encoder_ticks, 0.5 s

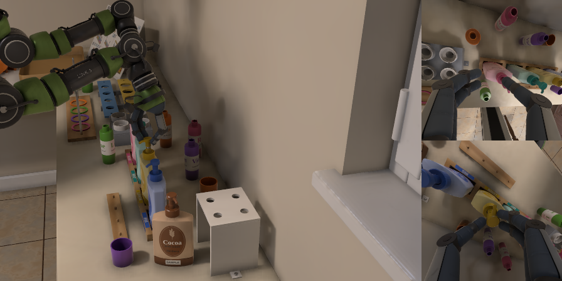R joints -22 22 83 -32 -92 -114, 594 -65 207, -7 9 -99, -64 76 11, 19, tips 0 -18 145, 12 17 146, -12 19 146. L joints 13 23 83 53 -103 93, 620 228 241, 11 -19 -98, 6 -98 20, 35, tips 0 27 145, 12 -26 146, -12 -26 147. Torso joints 837. Base. Camera 431 -1274 812, 24 86 -45, 96 -27 0
1803,2300,2992,1688,998,754,19,0,-18,145,12,17,146,-12,19,146,2196,2309,2995,2655,878,3109,35,0,27,145,12,-26,146,-12,-26,147,837,0,0,2048

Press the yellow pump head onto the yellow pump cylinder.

1795,2295,3001,1671,999,758,20,0,-18,145,12,17,146,-12,19,146,2196,2309,2995,2655,878,3109,35,0,26,145,12,-26,146,-12,-26,147,837,0,0,2048
